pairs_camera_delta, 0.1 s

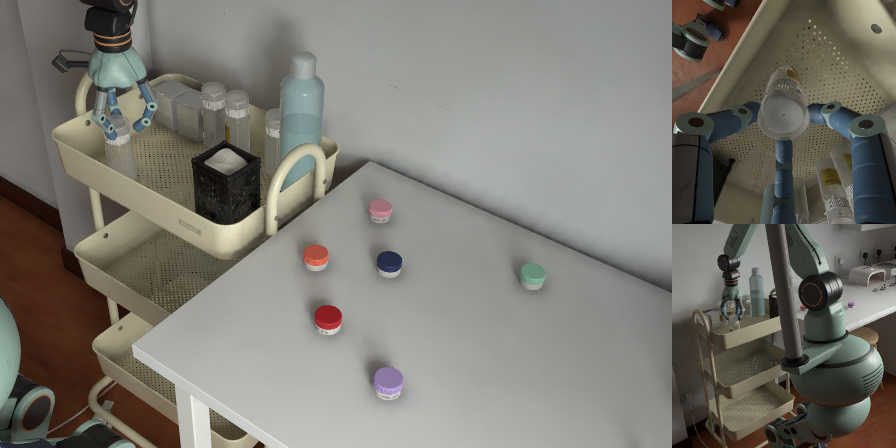R -373 -175 1378, -6 79 61, 43 -53 73, 40, tips 0 -31 146, 25 17 146, -20 12 144. Base. Camera 821, 6 -78 -62

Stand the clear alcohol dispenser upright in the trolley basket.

position x=+0 y=+0 z=+0 grip=-15 thumb thumb_x=+0 thumb_y=+5 thumb_z=-1 index index_x=-4 index_y=-7 index_z=-2 middle middle_x=+0 middle_y=+0 middle_z=+0
